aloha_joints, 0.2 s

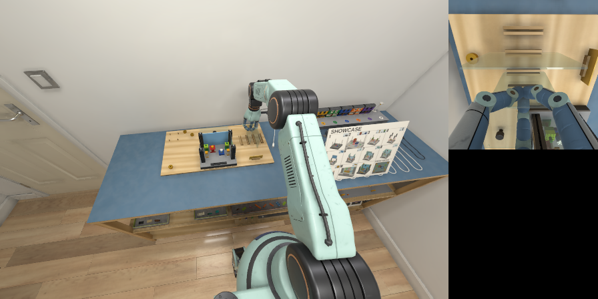R joints 3 59 57 0 61 -153, 661 -38 118, -1 0 -100, -87 50 0, 0, tips 0 -7 146, 6 3 146, -8 5 147. Torso joints 321. Base. Head -7 53. Camera 42 200 764, 60 -8 -80, -13 -99 0
[0.055, 1.026, 0.992, -0.001, 1.060, -2.677, 0.00, 0.000, -0.007, 0.146, 0.006, 0.003, 0.146, -0.008, 0.005, 0.147, 0.321, 0.000, 0.000, 0.000, -0.130, 0.925]

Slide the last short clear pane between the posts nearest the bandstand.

[0.055, 1.002, 0.988, -0.001, 1.090, -2.677, 0.06, 0.000, 0.008, 0.137, -0.013, -0.007, 0.132, 0.014, -0.007, 0.131, 0.321, 0.000, 0.000, 0.000, -0.130, 0.925]
